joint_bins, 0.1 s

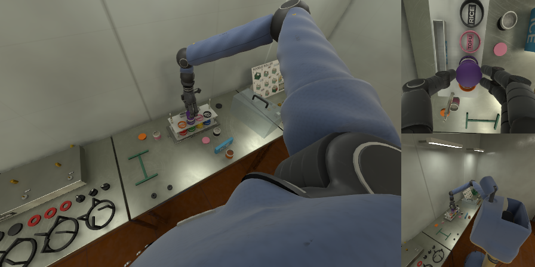R joints 99 45 -119 98 -67 3 -37, 775 -344 201, 0 0 -100, -100 2 0, 50, tips 0 -36 176, 15 35 178, -15 36 178. Torso joints 929. Base. Head -30 52. Camera 123 -46 887, 53 -31 -79, -50 -86 0

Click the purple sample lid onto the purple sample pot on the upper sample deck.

128 127 124 127 132 128 129 57 128 128 128 128 128 128 128 128 128 127 128 128 128 128 128
